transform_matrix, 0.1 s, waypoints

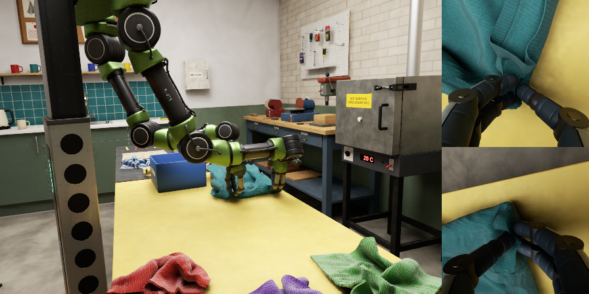R 597 -203 839, 8 37 -93, -34 -87 -37, 0, tips 0 -7 146, 12 6 147, -12 6 147. L 431 -160 839, 7 30 -95, 2 -95 -30, 0, tips 0 10 147, 12 -6 148, -12 -5 148. Base. Camera -231 -1195 1227, 50 85 -17, 86 -51 -4
right matrix: 0.938 -0.336 0.084 0.597 -0.343 -0.865 0.366 -0.203 -0.050 -0.372 -0.927 0.839; gripper: 0.000; thumb: 0.000 -0.007 0.146; index: 0.012 0.006 0.147; middle: -0.012 0.006 0.147
left matrix: 0.997 0.016 0.072 0.431 -0.006 -0.954 0.298 -0.160 0.074 -0.298 -0.952 0.839; gripper: 0.000; thumb: 0.000 0.010 0.147; index: 0.012 -0.006 0.148; middle: -0.012 -0.005 0.148
base: 0.000 0.000 0.000

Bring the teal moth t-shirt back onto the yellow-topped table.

right matrix: 0.939 -0.333 0.086 0.597 -0.341 -0.869 0.359 -0.207 -0.045 -0.366 -0.929 0.837; thumb: 0.000 -0.016 0.145; index: 0.012 0.017 0.146; middle: -0.012 0.016 0.146
left matrix: 0.997 0.016 0.072 0.431 -0.006 -0.954 0.299 -0.165 0.074 -0.298 -0.952 0.839; thumb: 0.000 0.016 0.145; index: 0.012 -0.016 0.146; middle: -0.012 -0.016 0.146
